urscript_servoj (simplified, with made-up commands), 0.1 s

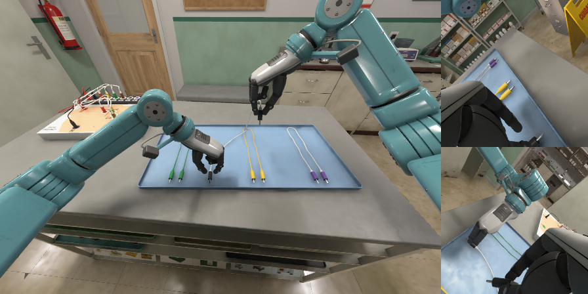R joints 99 25 -48 75 99 -98 -37, 559 -107 193, 1 1 -100, 0 100 1, 0, tips 15 35 124, 16 57 126, 6 44 64. L joints 78 27 -55 106 86 -82 -20, 472 31 45, 0 0 -100, -1 100 0, 7, tips 15 -31 124, 16 -63 126, 6 -44 74. Torso joints 193. Base. Head 0 43. Camera 201 0 391, 73 0 -68, 0 -100 0
right: servoj([1.7244, 0.4335, -0.8342, 1.3127, 1.7327, -1.7166, -0.6411])
right: rq_move(255)
right: set_thumb([0.015, 0.035, 0.124])
right: set_index([0.016, 0.057, 0.126])
right: set_middle([0.006, 0.044, 0.064])
left: servoj([1.3579, 0.4766, -0.9589, 1.8449, 1.4928, -1.4262, -0.3568])
left: rq_move(236)
left: set_thumb([0.015, -0.031, 0.124])
left: set_index([0.016, -0.063, 0.126])
left: set_middle([0.006, -0.044, 0.074])
set_torso([0.193])
set_base([0.000, 0.000, 0.0000])
set_head([0.0007, 0.7512])

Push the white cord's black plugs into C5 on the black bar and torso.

right: set_thumb([0.017, 0.051, 0.119])
right: set_index([0.019, 0.040, 0.120])
left: servoj([1.3177, 0.4894, -0.9731, 1.8602, 1.4636, -1.3990, -0.3700])
left: rq_move(235)
left: set_thumb([0.015, -0.030, 0.124])
left: set_index([0.015, -0.063, 0.126])
left: set_middle([0.006, -0.043, 0.073])
set_head([0.0030, 0.7495])
